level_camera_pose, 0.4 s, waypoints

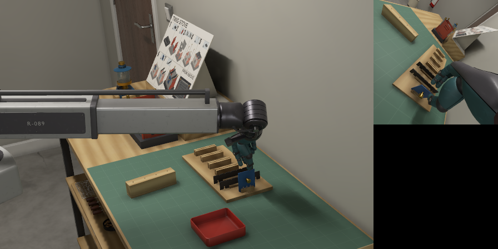R 99 858 1672, 15 99 6, -38 0 92, 24, tips 15 28 122, 24 67 123, 7 67 122, -8 31 78, -18 32 70. Base. Camera 964, -4 39 92, 100 9 0
R525715668515599506462500592024t500500500i500500500m500500500r500500500l500500500 B500500500

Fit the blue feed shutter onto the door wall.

R525716668515599506462500592019t500504500i500498500m500497500r500499498
